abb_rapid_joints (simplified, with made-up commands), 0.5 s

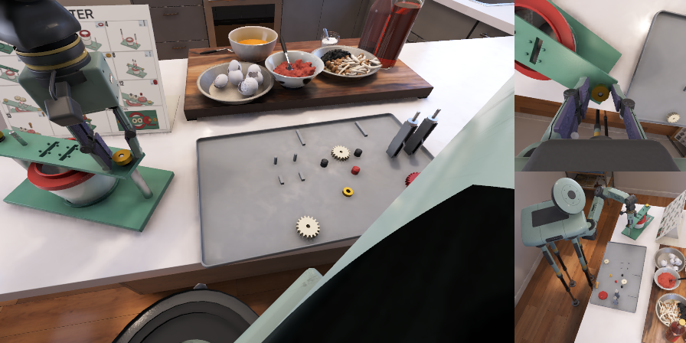R joints -59 115 59 115 54 105 132, 573 -44 150, 0 0 -100, -33 -94 0, 38. Torso joints 614. Base. Head -40 50. Camera 214 -49 423, 49 -41 -77, -64 -76 0
MoveAbsJ [-59.3,114.6,58.7,114.7,53.6,105.1,131.9], v10, fine, tool0;
g_MoveTo 37.7;
Set_torso [613.7];
Set_base [0.0,0.0,0.0];
Set_head [-40.1,50.5];

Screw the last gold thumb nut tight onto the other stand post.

MoveAbsJ [-62.3,117.4,59.6,114.8,51.7,102.7,73.6], v30, fine, tool0;
Set_torso [611.9];
Set_base [0.0,-0.1,0.0];
